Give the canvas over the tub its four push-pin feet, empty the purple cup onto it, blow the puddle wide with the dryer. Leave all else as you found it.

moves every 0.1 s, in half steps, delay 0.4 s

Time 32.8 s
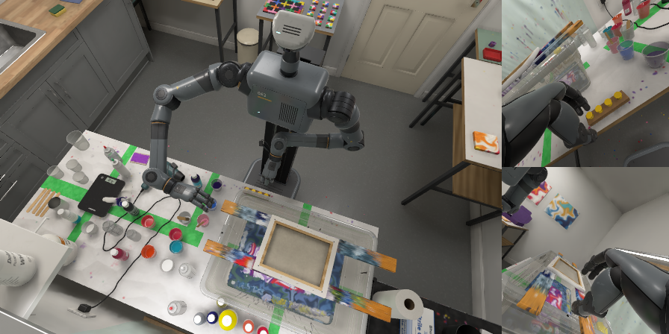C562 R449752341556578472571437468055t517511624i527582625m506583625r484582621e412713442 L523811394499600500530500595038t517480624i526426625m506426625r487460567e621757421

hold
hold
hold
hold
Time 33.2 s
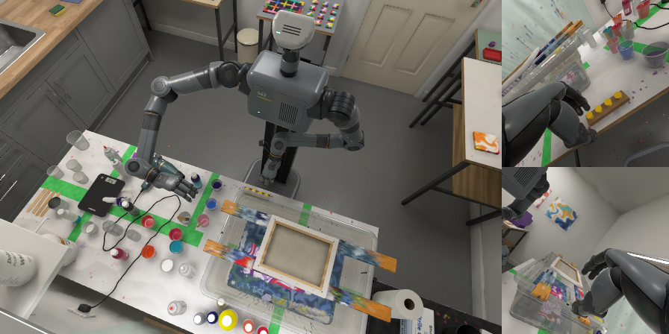C562 R437749347557577472570437467055t517511624i527582625m506583625r484582621e410710447 L523811395499600500530500595038t517480624i526426625m506426625r487460567e621757421

L502512468500498497500
L506526437500494497500
L507534432
L507538445500496500500
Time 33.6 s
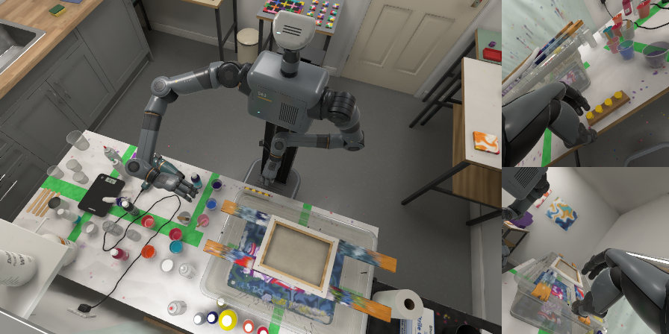C562 R438749347557578473570437467055t517511624i527582625m506583625r484582621e410710446 L523811394499600500530500595038t517480624i526426625m506426625r487460567e621757421

L505540461
L503540477e496504482
L501524488
hold
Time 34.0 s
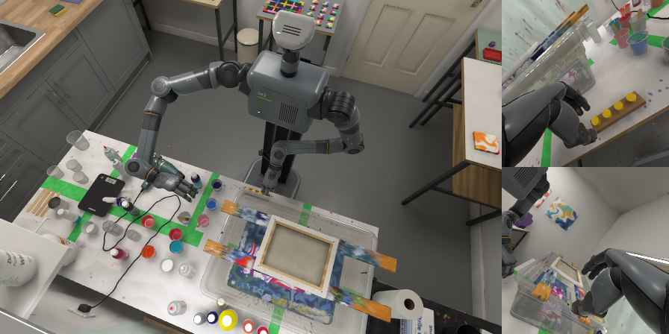C562 R438749347557578473570437467055t517511624i527582625m506583625r484582621e410710446 L524817383501600500527500596038t517480624i526426625m506426625r487460567e620758418

L500500500
hold
hold
L502500501
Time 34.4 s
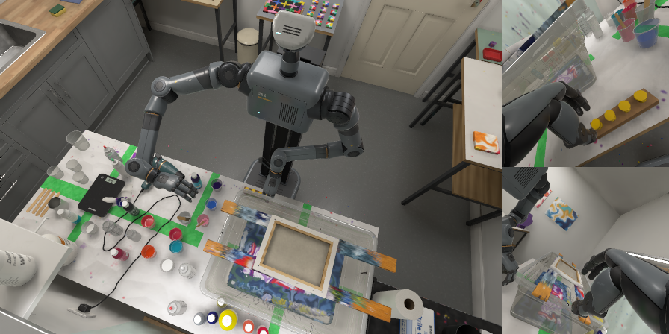C562 R438749347557578473570437467055t517511624i527582625m506583625r484582621e410710446 L525824378501600500526500597038t517480624i526426625m506426625r487460567e619758414

L502504501
L499520502
L498536503502498501500
L498536503
L499528502
L500514500
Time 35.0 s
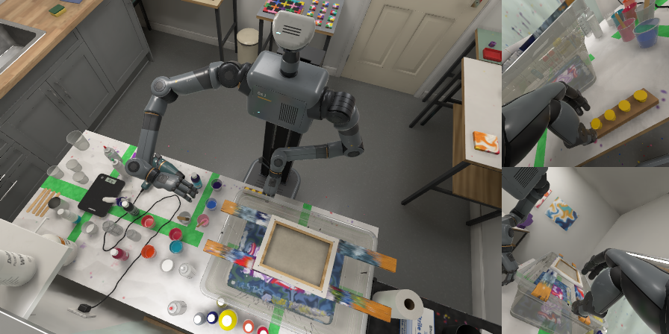C562 R438749347557578473570437467055t517511624i527582625m506583625r484582621e410710446 L525825378501600500526500597038t517480624i526426625m506426625r487460567e619759414

hold
hold
Lt500495500i499506500m500505500
L500500500
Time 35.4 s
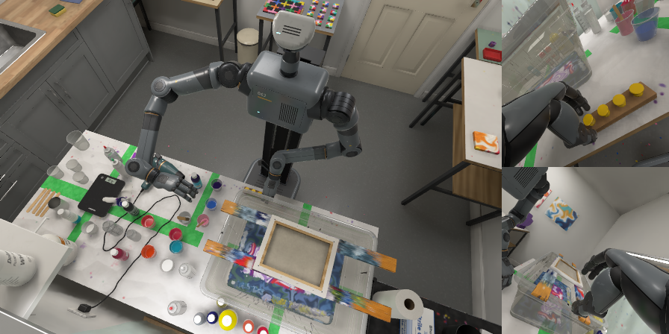C562 R438749347557578473570437467055t517511624i527582625m506583625r484582621e410710446 L525832379500600501525499597038t517480624i526426625m506426625r487460567e617759415

Lt500495500i499506500m500505500
Lt500495500i499506500m500505500
Lt500496500i499506500m500505500
Lt500496500i499506500m500505500
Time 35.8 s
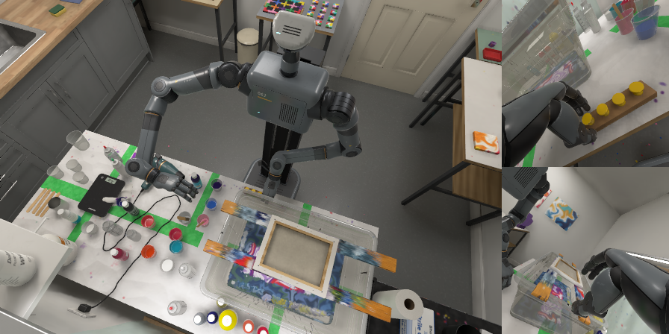C562 R438749347557578473570437467055t517511624i527582625m506583625r484582621e410710446 L525832379500600501525499597034t517478624i526429625m506428625r487460567e617759415

Lt500496500i499506500m500505500
Lt500495500i499506500m500505500
Lt500500499m500505500
Lt500501500i500501499m500505500
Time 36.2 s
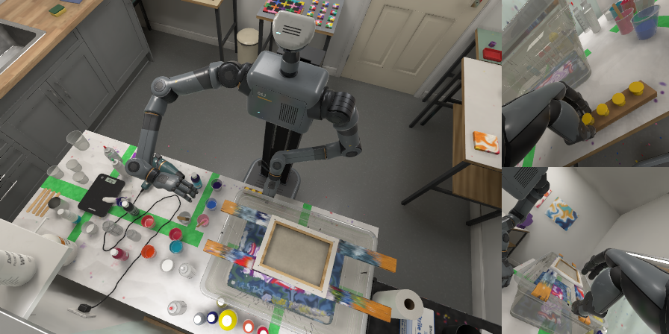C562 R438749347557578473570437467055t517511624i527582625m506583625r484582621e410710446 L525832379500600501525499597020t517473624i525437625m506435625r487460567e617759415

Lm500505500
Lm500505500
Lm500505500
Lt500497500m500501500
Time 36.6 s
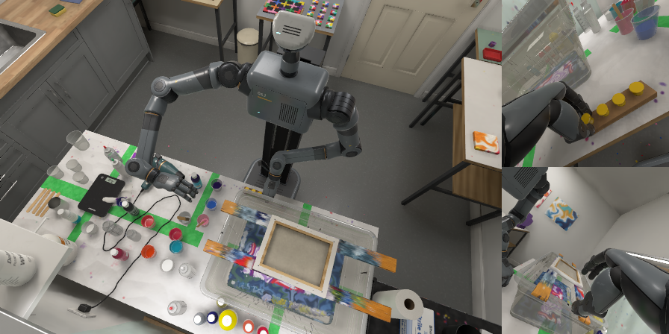C562 R438749347557578473570437467055t517511624i527582625m506583625r484582621e410710446 L525832379500600501525499597014t517471624i525441626m506440625r487460567e617759415

Lt501491498i500504499m500502498r500500499
Lt501485496i499507498m500505497r500500497
Lt502483495i499509497m500507496
Lr500500497
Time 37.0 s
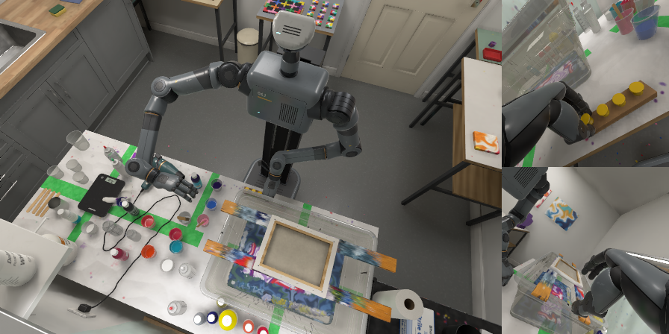C562 R438749347557578473570437467055t517511624i527582625m506583625r484582621e410710446 L525832379500600501525499597012t517472624i525441624m506446625r487460567e617759415

Lt502486496i499509497m500505498r500500497
Lr500500497
Lr500500497
Lm500504498r500500497
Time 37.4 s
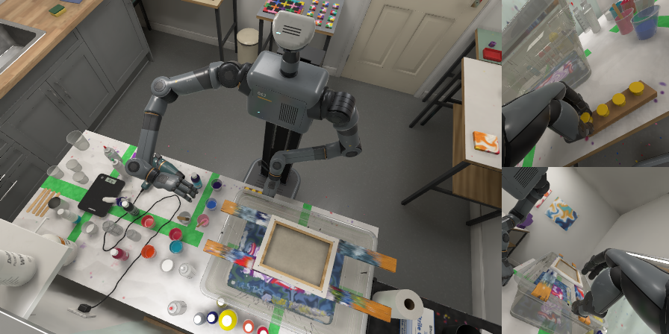C562 R438749347557578473570437467055t517511624i527582625m506583625r484582621e410710446 L525832379500600501525499597006t517467623i525441624m506448623r487460564e617759415

hold
Lt503477492i499514495m500508496r500499498
Lt504468486i498519492m500512493
L500494500t505468485m500513493r500499499
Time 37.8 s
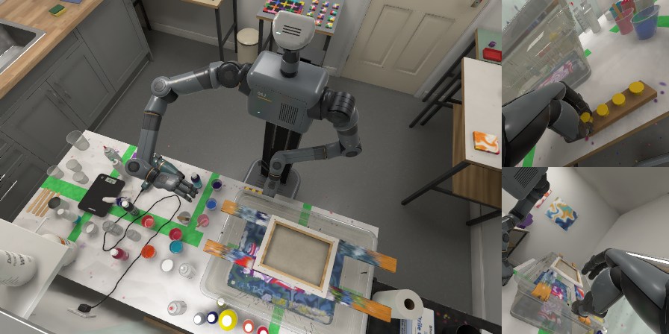C562 R438749347557578473570437467055t517511624i527582625m506583625r484582621e410710446 L525832379500600501525499597006t517467623i525441624m506448623r487460561e617759415

L500486500t505471487i498520492m500511494r500499498
L500478500t505479492i499518493m500503499
L500472500m500501500r500499499e508496496
L500476500
L500488500m500501500
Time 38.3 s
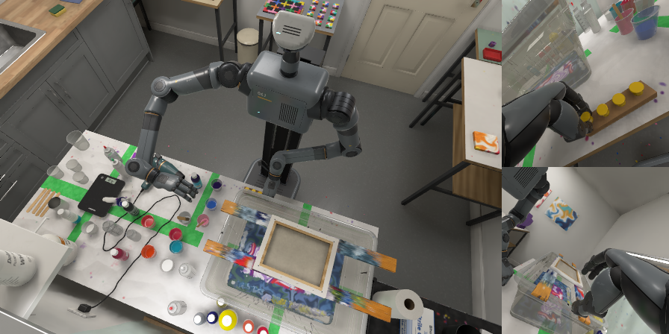C562 R438749347557578473570437467055t517511624i527582625m506583625r484582621e410710446 L525831379500600501525499597002t515464622i525441625m506452621r487459558e617759415

hold
hold
L502450497505500491500
L505400494511500483500
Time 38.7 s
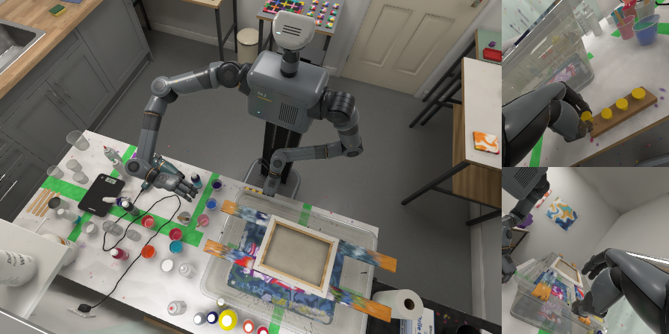C562 R438749347557578473570437467055t517511624i527582625m506583625r484582621e410710446 L525826379500600500525500597001t516464622i525440625m506453621r486458557e618759414

L505384486513498480500t505476490i498522491e477512490
L506386479513496477500t505472488i498523490m500503499e459520481
L507384475513496477500t506469485i498525489m500504498e441524475
L507388475513496477500e428524472
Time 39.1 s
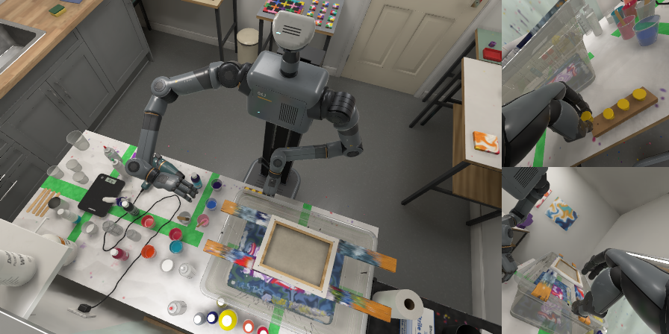C562 R438749347557578473570437467055t517511624i527582625m506583625r484582621e410710446 L525822378503600502525498597001t516464623i525440625m506453621r486458557e618759415

L507406475510496480500e425522485
L504426478508496486500e419520526
L506436479506496489500e395516583
L517440468503496490500e391506588
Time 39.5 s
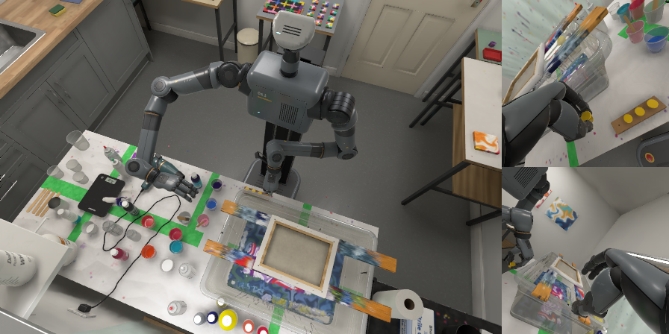C562 R438749347557578473570437467055t517511624i527582625m506583625r484582621e410710446 L527794374519597513521483596001t516464622i525440625m506453621r486458557e607764410

L533442447501494493500e413498546
L547450427496492499500t506471486i498526488m500503499e452500496
L559462411491492505500e493504464
L565474404490494510500e520504452
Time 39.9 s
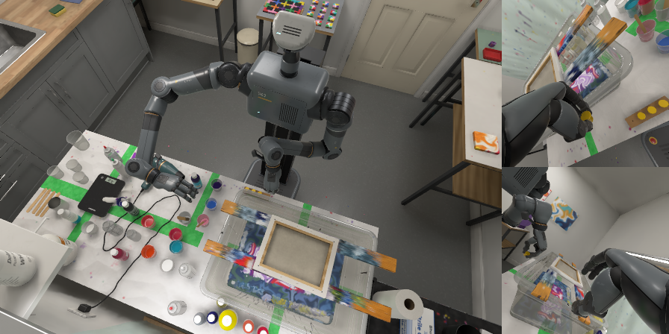C562 R438749347557578473570437467055t517511624i527582625m506583625r484582621e410710446 L529777369528594519516476596001t516463622i525440625m506453621r486458557e586767422

L568482403487494513500e525502458
L567488405486492515500e521502470
L564494405486492515500e533500467
L567498408486494515500e565494459
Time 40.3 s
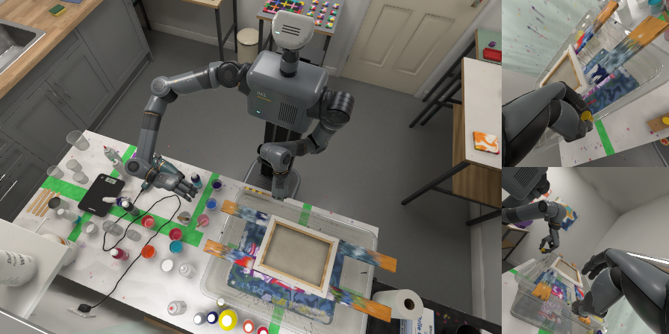C562 R437749347557578473570437467055t517511624i527582625m506583625r484582621e410710447 L538768355527594518511478597001t516464622i525440625m506453622r486458557e580767420

L574500411485494516500e587490464
L586500422484492518500e573490488
R503498500 L596504438485492519500t507471486i498527487m500502500e545492517
L601506452485492519500e531494532
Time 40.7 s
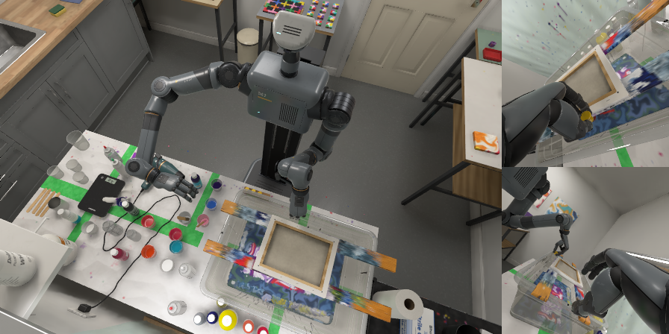C562 R438749347557578473570437467055t517511624i527582625m506583625r484582621e410710447 L552766334516598512507487599001t516463622i525440625m506453622r486458557e586767412

L599508458485492519500
L587516464486492517500i498526488
L564528474490494513500
L537528485494496505500
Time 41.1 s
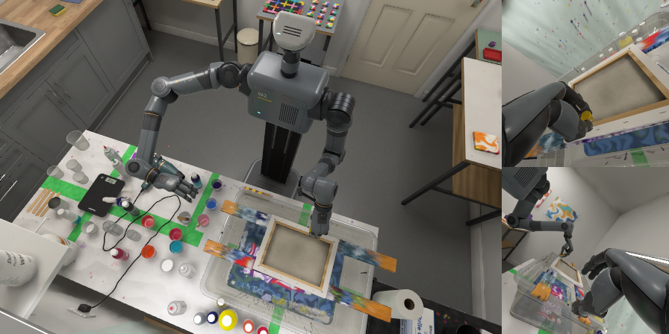C562 R438749347557578473570437467055t517511624i527582625m506583625r484582621e410710446 L570766316503600502503498600001t516463622i525440625m506453622r486458557e600765408

L514516495
Lt506473488i498525488m500499500
Lt505480492i498522490m500496502r500499499
hold
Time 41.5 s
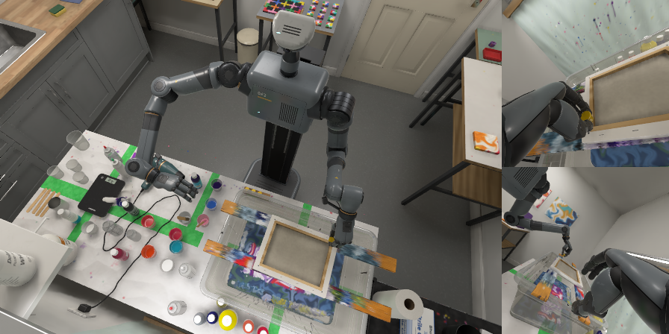C562 R438749347557578473570437467055t517511624i527582625m506583625r484582621e410710446 L589771307490599493497507600001t516464622i525440625m506453622r486458557e604764414

Li498523490
hold
hold
hold
